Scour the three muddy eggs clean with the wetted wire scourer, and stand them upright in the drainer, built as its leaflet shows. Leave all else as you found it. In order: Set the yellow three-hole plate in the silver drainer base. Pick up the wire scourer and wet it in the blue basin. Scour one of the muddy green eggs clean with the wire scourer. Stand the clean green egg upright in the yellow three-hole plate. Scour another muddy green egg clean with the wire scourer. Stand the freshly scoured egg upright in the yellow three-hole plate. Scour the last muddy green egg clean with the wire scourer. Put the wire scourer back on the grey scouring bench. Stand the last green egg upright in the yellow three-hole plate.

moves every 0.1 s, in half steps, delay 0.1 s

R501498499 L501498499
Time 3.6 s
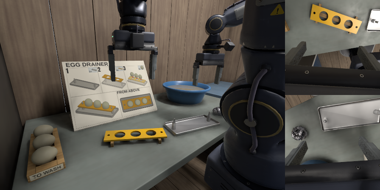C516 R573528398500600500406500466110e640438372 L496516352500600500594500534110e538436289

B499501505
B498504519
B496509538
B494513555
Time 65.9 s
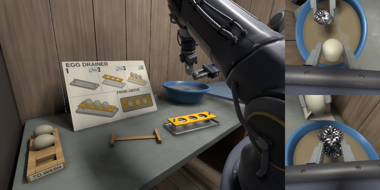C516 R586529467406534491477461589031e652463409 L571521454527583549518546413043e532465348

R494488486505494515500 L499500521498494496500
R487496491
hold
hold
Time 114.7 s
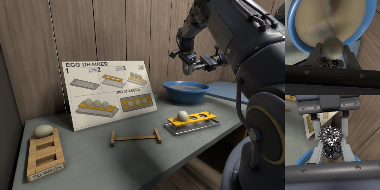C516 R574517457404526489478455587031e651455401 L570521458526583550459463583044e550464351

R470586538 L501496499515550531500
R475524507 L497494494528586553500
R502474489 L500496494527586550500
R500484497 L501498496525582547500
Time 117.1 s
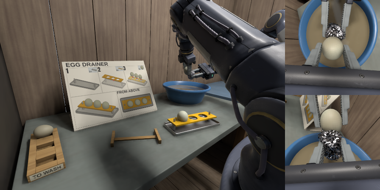C516 R575527463404526488478456587031e650464410 L570521459526583550522545414044e535470353

R500492494 L501500496497494497500
R507472487 L501500496488468481500
R509448476 L501498496483450468500
R490416455 L501498496497488492500
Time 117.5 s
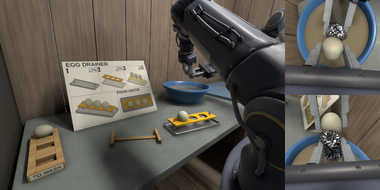C516 R576524462404526489478455587031e650463409 L570521459526583549538538416044e536470353

R468414443 L500498497514544526500
R488476481 L500498497526582548500
R521558530 L500498500527584550500
R519606559 L500498503508522512500
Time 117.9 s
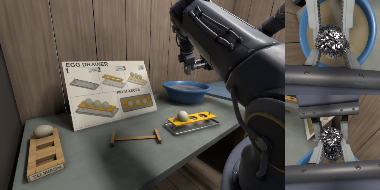C516 R574515456404526489478455587031e651454400 L570521458526583549504550414044e535471354

R495596547 L501496499485450469500
R493516505 L500492494472408444500
R506432464 L500494494474412446500
R489390438 L500496494494478486500
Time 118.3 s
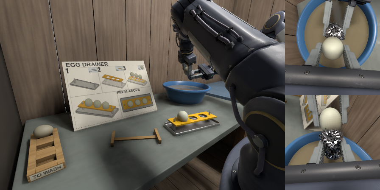C516 R576526463404525488478456587031e650465410 L570521459526583549540537416044e536470353

R465408438 L501500496517550529500
R485478481 L501500499529594557500
R525554532e492536541 L500500500528588553500
R528600558 L500500500508522515500
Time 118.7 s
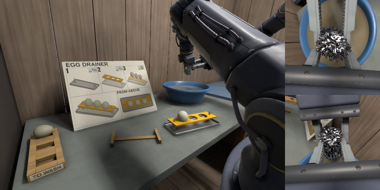C516 R573514456404526488478455587031e651454400 L570521458526583549503550414044e535470353

R501600552 L500496497485448469500
R496528510 L500494494472408444500
R504440469 L500496494474414446500
R488394440 L501496493494476486500
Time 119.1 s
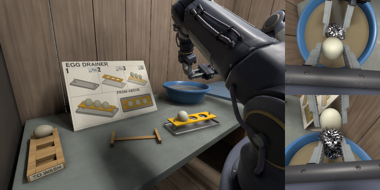C516 R576526463404525488478456587031e649465410 L570522459526583549541537416044e536470353

R465412441 L501496496517552532500
R488480483 L500500500529592554500e483522509
R525546529 L500502500529592554500
R530578547 L500500500512538522500
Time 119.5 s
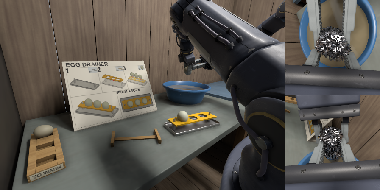C516 R574514456404526489478455587031e650454400 L570521458526583550504550414044e535470353

R507572537 L503496497494482489500
R488560525 L500494494483448468500
R487550520 L498494496486448468500
R494512503 L500496497497486492500
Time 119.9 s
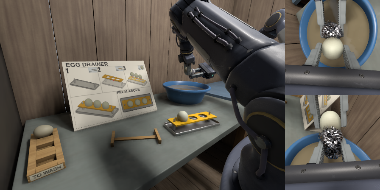C516 R576528464404526488478456587031e649464410 L571521459526583549517546413044e535471354

R505468483 L500498497511530518500
R512440470 L500500494517554532500
R506436464 L498500496515550531500
R480424454 L500502497499498499500
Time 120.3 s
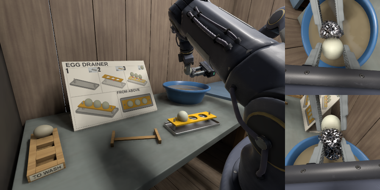C516 R577523461404526489478455587031e650462408 L570521458526583550495553415044e534471353

R461424451 L501498499480438463500
R485476484 L501496496472404442500
R525548532 L500496497474412449500
R526600560 L500500500494480489500
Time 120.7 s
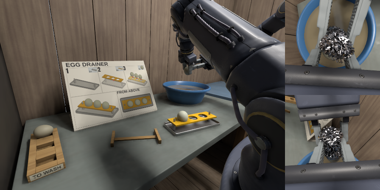C516 R574514456404526489478455587031e650454400 L570521458526583550542537417044e536470353

R501602550 L501496499515552531500
R496528507 L498496496529592554500
R506442467 L500496494529590551500
R489394441 L501498493508524512500
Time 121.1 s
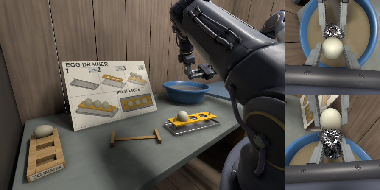C516 R576526463404525488478456587031e649465410 L570521459526583550504550414044e535470353

R465408441 L501498496485450469500
R487480485 L500500500472408444500
R524548533 L500498500472410447500
R526598557 L500498500492478488500
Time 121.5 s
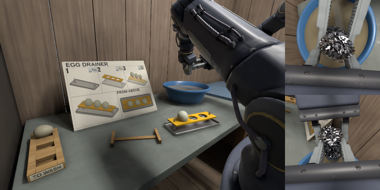C516 R574514456404526489478455587031e651454400 L570522458526583550541537417044e536470353

R499600548 L501496499515552531500
R498548517 L498496496529592554500
R509480487 L500496494529588551500
R500414453 L501496493508522512500
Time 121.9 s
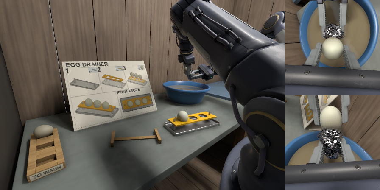C516 R576528464404525488478456587031e649466411 L570521459526583549503551414044e535470353

R481398441 L500498494483448468500
R491468483 L500498497471406443500e510498501
R513562536 L501498499474410446500
R508600553 L501500501494478486500
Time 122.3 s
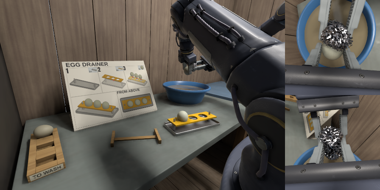C516 R575517458404526489478455587031e651456402 L570521458526583550541537417044e536470353

R484576532 L501498499514546526500
R476538508 L497496494517554532500
hold
hold
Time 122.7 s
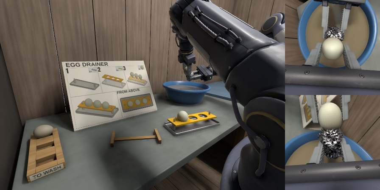C516 R574531464404526488477456587031e649467412 L570521459526583550523544413044e535470353

R501498499
hold
hold
R503496497 L502494474497490494500
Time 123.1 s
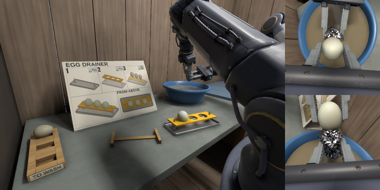C516 R574531464404526488478456587031e649467412 L570521459526583550523545413044e535470353

R507496498 L503492446494480489500
R515494498 L508490406489472485500
R520494499 L509498378482468487500
R520498502498502493500 L510518365470462491500
